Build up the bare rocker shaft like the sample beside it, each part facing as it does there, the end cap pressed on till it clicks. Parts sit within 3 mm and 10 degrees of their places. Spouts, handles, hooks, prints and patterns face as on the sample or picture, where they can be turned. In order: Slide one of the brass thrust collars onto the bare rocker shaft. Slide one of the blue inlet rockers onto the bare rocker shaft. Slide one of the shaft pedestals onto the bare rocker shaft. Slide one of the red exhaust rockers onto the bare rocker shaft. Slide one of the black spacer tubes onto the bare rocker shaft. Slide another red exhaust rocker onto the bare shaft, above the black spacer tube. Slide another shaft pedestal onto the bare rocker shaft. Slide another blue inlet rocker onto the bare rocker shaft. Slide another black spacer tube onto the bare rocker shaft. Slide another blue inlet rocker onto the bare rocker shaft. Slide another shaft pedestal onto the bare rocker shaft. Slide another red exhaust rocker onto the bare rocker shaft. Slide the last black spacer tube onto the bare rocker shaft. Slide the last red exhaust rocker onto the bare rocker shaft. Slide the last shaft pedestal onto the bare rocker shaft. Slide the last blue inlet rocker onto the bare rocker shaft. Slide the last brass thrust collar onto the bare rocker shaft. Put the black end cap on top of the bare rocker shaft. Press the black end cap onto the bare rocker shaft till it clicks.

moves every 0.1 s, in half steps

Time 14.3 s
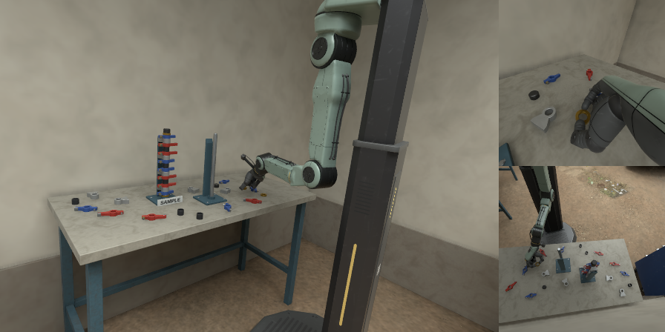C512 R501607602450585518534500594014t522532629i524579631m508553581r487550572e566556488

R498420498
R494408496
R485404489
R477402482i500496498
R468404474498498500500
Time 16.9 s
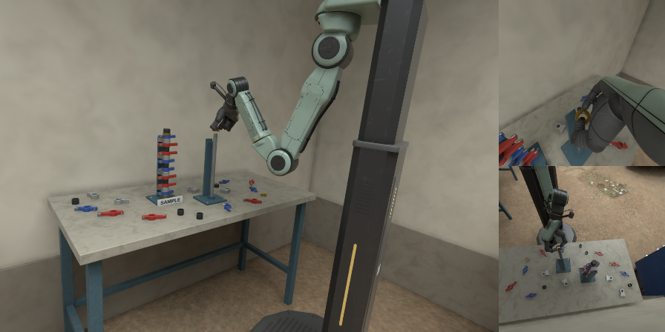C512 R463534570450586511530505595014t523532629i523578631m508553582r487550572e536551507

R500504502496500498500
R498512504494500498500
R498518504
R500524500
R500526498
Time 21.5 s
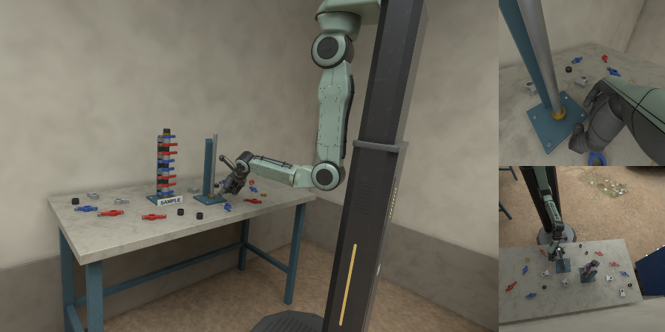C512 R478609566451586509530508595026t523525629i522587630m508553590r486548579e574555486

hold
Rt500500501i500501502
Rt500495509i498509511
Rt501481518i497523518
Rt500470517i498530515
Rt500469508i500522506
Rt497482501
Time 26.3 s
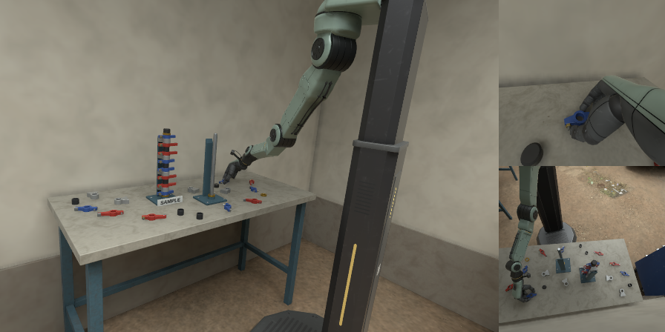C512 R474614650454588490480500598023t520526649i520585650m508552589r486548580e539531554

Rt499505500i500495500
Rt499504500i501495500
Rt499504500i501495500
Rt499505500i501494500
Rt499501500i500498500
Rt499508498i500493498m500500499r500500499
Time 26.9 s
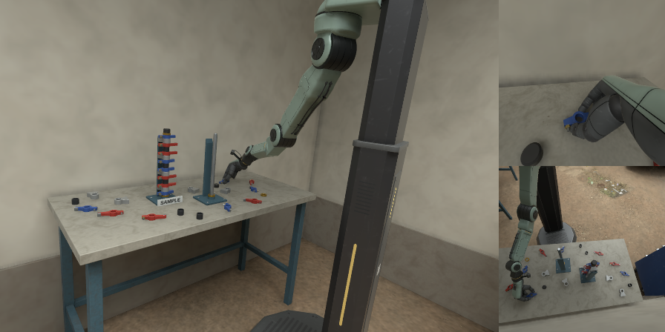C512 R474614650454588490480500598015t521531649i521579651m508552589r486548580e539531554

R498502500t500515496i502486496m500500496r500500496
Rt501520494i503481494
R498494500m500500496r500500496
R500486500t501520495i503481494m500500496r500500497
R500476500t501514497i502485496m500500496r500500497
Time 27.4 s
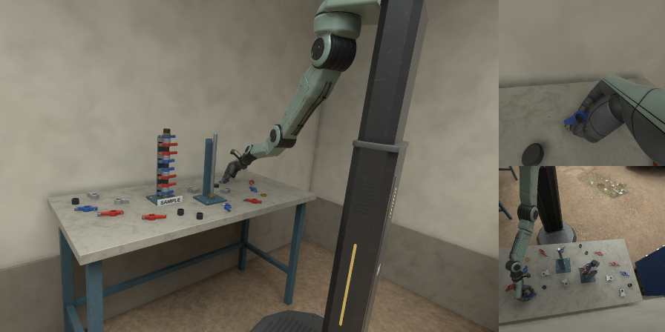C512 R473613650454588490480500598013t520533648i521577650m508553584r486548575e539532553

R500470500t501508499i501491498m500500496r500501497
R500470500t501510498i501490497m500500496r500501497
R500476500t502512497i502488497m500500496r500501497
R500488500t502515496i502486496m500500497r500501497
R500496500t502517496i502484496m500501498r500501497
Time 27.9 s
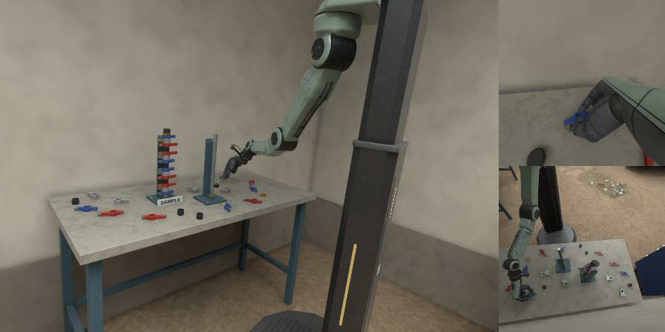C512 R473606650454588490480500598013t520533649i521578650m508553577r486550570e540534550

Rt502518495i503482494m500501498r500501498
Rt502520495i503480494r500502499
R500496498
R499480486
R498462468500502500500
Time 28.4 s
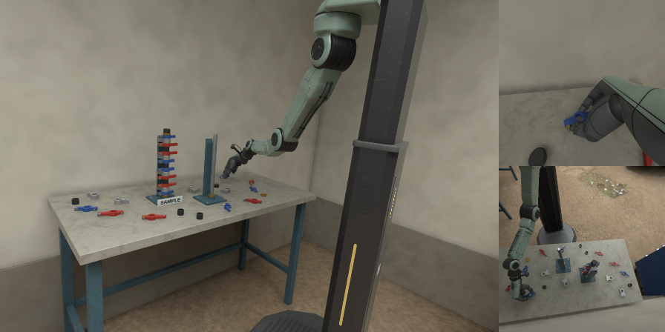C512 R473605649454588490480500598013t520533649i520577650m508554576r486552568e541536548

R495446456
R494440450
R494434448500500500500
R494430442500502500500
R492424438
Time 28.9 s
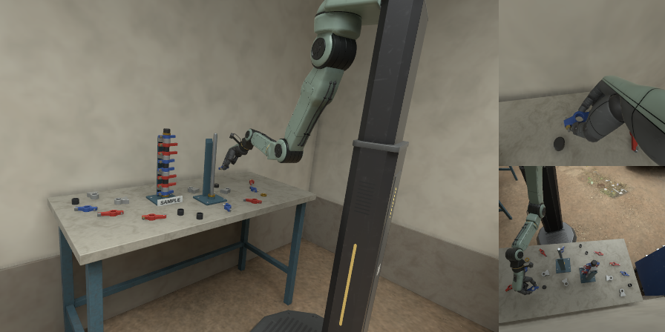C512 R472590637454588492482499598013t520533649i520577650m508554576r486552568e544545533

R491420434498500500500
R491418432498500500500
R491418432498502500500
R491418432
R493418432498500500500
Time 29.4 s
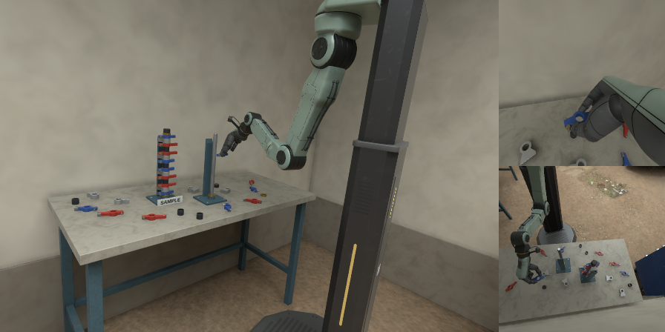C512 R470565617454588493485499599013t520533649i520577650m508554576r486552568e545549523

R491416432498500500500
R491418432498500500500
R491420432498500500500
R491420430498500500500
R491420428498500500500
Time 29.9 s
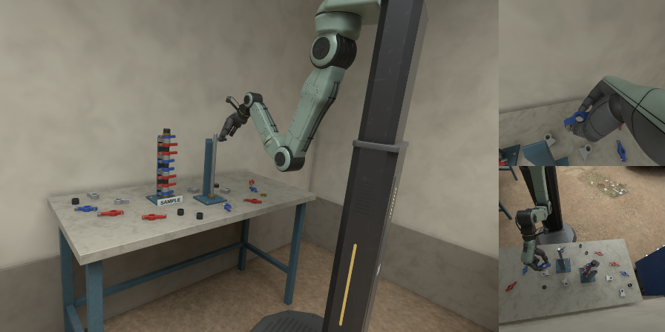C512 R468543598453588494487499599013t520533649i520577650m508554576r486552568e543550519

R491426424
R491432424498500498500
R491444426498502498500
R489462433t503519495
R492484440
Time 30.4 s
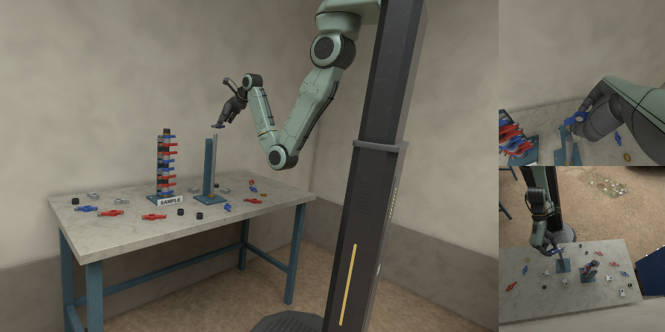C512 R466527580453588495489500599013t520533649i520577650m508554576r486552568e536548518

R495500452
R496514470500500500500
R497518486
R498514496
R498508500498498500500
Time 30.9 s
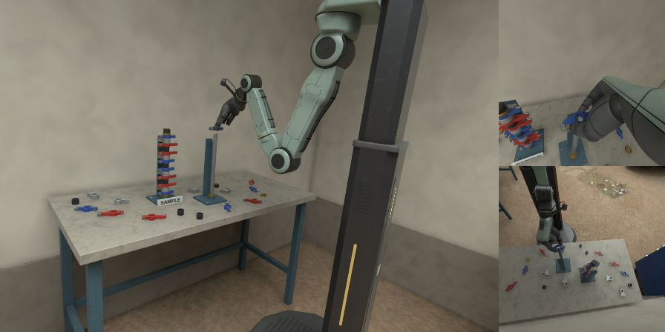C512 R465529571453588495489500599013t520533649i520577650m508554576r486552568e538550512

hold
hold
hold
R502506500500498500500
R502514500500496500500
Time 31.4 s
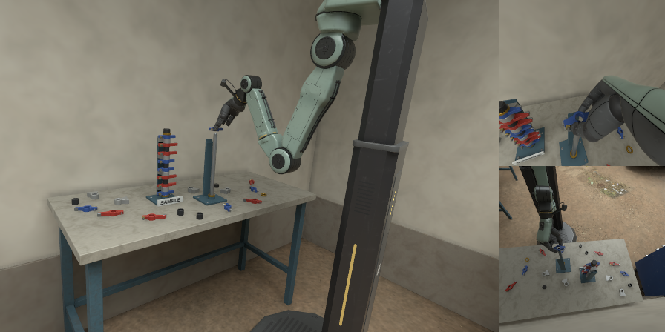C512 R465530571453588494488500599013t520533649i520577650m508554576r486552568e539551512

R502520500
R500524500
R500524500
R500526500
R500540500
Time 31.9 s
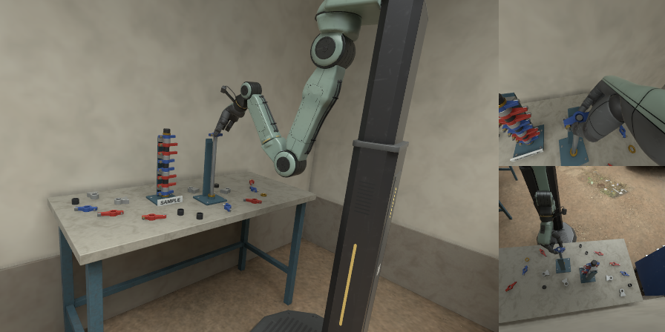C512 R465537571454588493486500599013t520533649i520577650m508554576r486552568e543552508

R500556500
R500574500
R500586500
R500592500
R500592500502500502500
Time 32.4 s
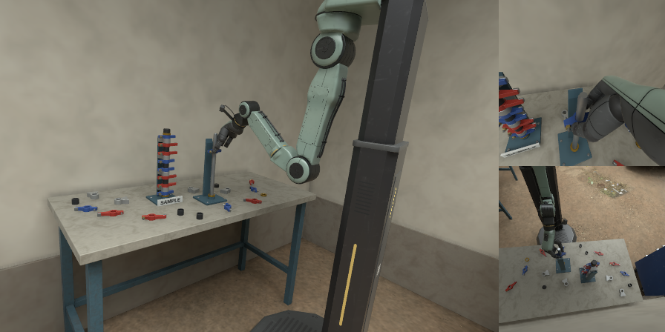C512 R465558571454588493486501599013t520533649i520577650m508554576r486552568e555555499

R500592500
R500592500
R500592500
R500592500
R500590500
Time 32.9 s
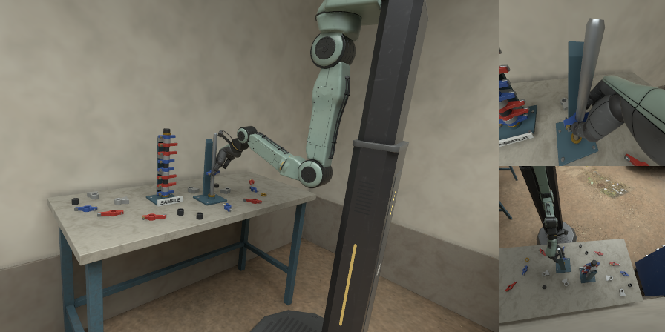C512 R465581571453588493486500599013t520533649i521577650m508554576r486552568e564556491

R500590500
R500582502
R500568500
R500548500
R500532500
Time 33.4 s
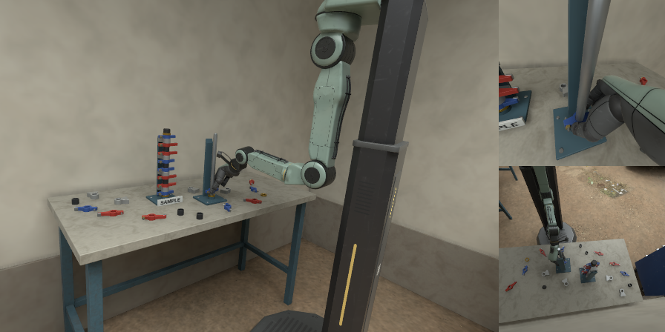C512 R465604571453588494486500599013t520533649i521577650m508554576r486552568e566556490

R500516500
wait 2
Rt502515496i502486496
Rt501505499i501495499
Rt500499500i500501500
hold
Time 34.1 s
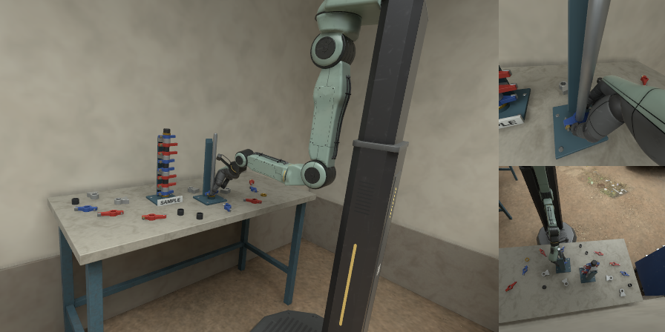C512 R465606571453588494486500599015t520532649i521578650m508554576r486552568e566556490

Ri500501500
Rt500499500
Rt500497500i499502500
Rt500494499i499507499m500499504r500499503
Rt500494499m500499507r500499506
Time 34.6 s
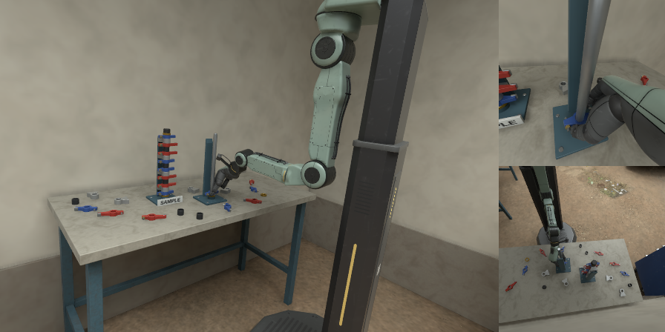C512 R465606571453588494486500599022t520527649i520583650m508553578r486551569e566556490

Rt500498500m500500507r500499506
R502496500i500501500m500500507r500499506
R502480500m500500507r500498505
R506460502m500500503r500498505
R520452505m500500503
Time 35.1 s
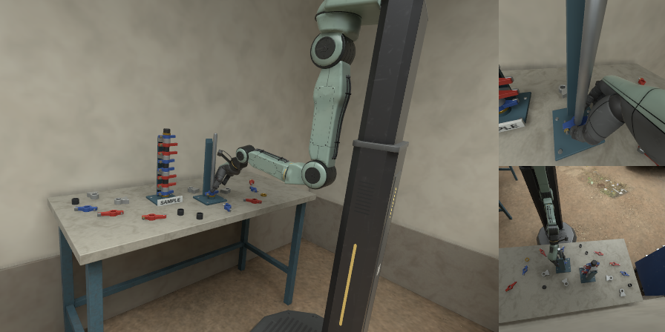C512 R466600571453588494486500599024t520526649i520586650m508552587r486549579e566556489

R532454506500498498500
R533466510500494498500
R525480514500490496500t500498500i500502500
R512490523501482492500
R500494530503474490500
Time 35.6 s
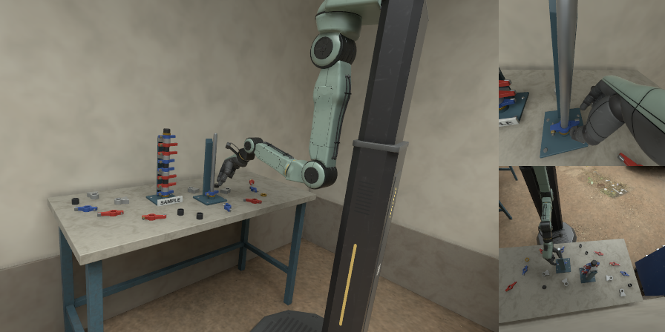C512 R473594574457590490478500598026t520525649i520588650m508552589r486548580e566556489

R492496535503470488500
R488498535505466486500
R486498535507464487500
R484500533507466487500
R482502533507466487500
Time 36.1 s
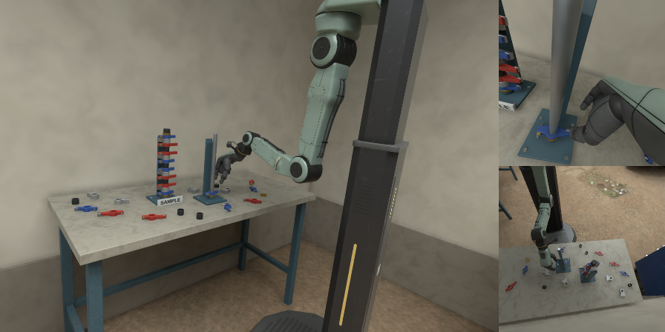C512 R470594583473595484448500586027t520524649i520588650m508552589r486548580e556555501

R480502531509466487500
R480502533509466489500
R480502533509466491500
R480502531511466491500
R480502529511466491500
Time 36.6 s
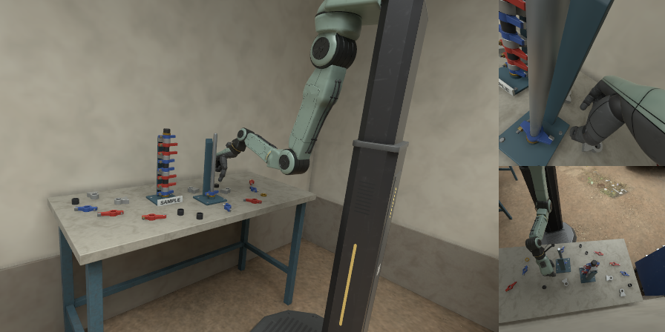C512 R465595593489599486421500561027t520524649i520588650m508552589r486548580e547552515

R480502527511466491500
R478500526514466493500
R477500522514466495500
R475502518514466495500
R475502516514466495500
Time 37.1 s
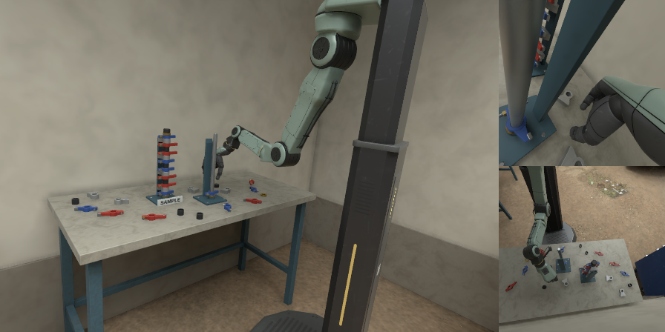C512 R460595600499600496406500534027t520524649i520588650m508552589r486548580e540547526

R473502514514466497500
R473502512514466499500
R473502510514466499500
R470502506514466499500
R470504504514466501500
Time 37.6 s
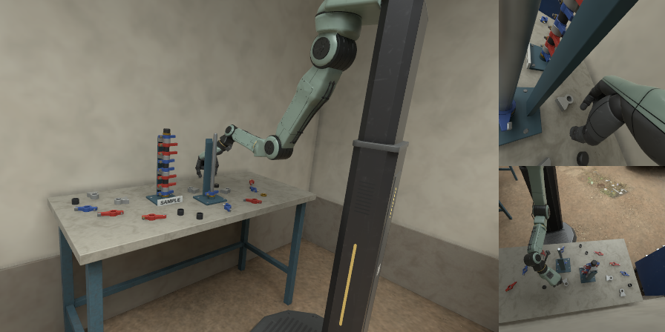C512 R451596604500599510400500498027t520524649i520588650m508552589r486548580e533542534

R468502502514466501500
R468502500514466503500
R466502496514466505500
R466504494514466505500
R468504494512466505500
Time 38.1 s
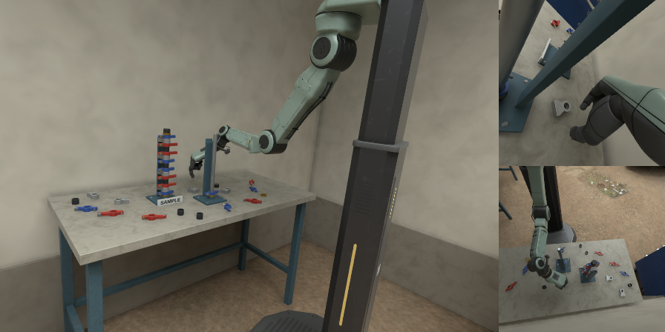C512 R442597604492597522405500469027t520524649i520588650m508552589r486548580e527537538

R468506494512466505500
R468508494512466505500
R468510494511468507500
R474512494509474507500
R477514494506480506500
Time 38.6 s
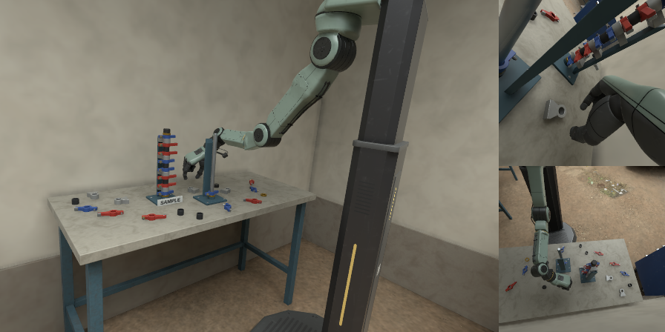C512 R433600602479593528420500440027t520524649i520588650m508552589r486548580e521531543

R485518493504486504500
R492522495
R496518496
R498510496
hold
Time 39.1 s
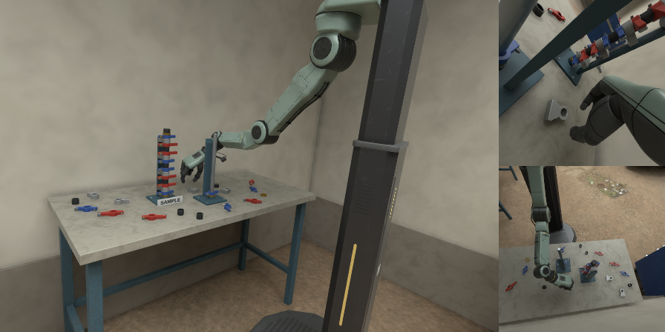C512 R430604601476593528423500436027t520524649i520588650m508552589r486548580e519529545

R500500498500498500500
hold
R500500502
hold
hold
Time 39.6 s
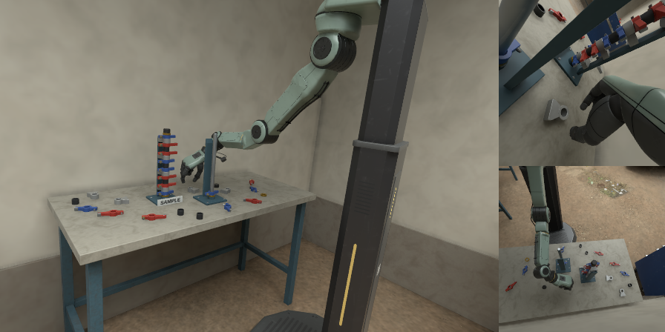C512 R430604601476593528423500436027t520524649i520588650m508552589r486548580e518528545

R511510487
R520522477
R520530477
R515532483
R507530491
